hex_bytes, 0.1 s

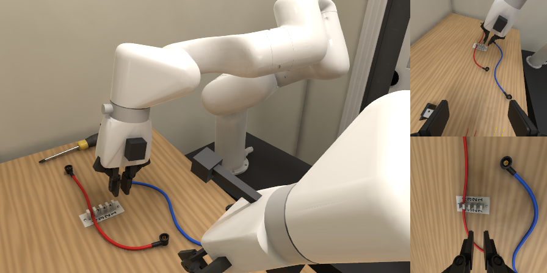R -173 452 578, -20 97 -13, 80 24 55, 16. L 14 352 334, -50 68 53, 65 -11 75, 89. Camera 547, 0 51 86, 100 0 0

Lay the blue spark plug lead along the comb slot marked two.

7A184E7D984080B7F6D1F800801800800800800000
